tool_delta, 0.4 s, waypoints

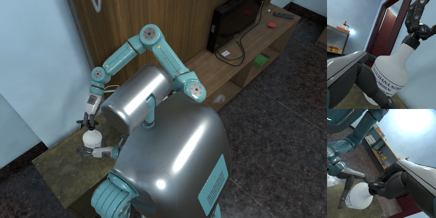R -319 944 584, -19 94 -27, -26 -32 -91, 12, tips 3 33 123, 23 55 125, 5 65 126. L -353 1079 550, -70 30 65, 71 32 62, 96, tips 13 26 115, 21 -113 121, 4 -117 119. Base. Camera 1225, 1 82 58, 100 -1 0

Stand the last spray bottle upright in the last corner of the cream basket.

R500501472508501482488t512525491i497484492m500490497 L498497449500498497500t502496502i500496497m500500500 B500500500
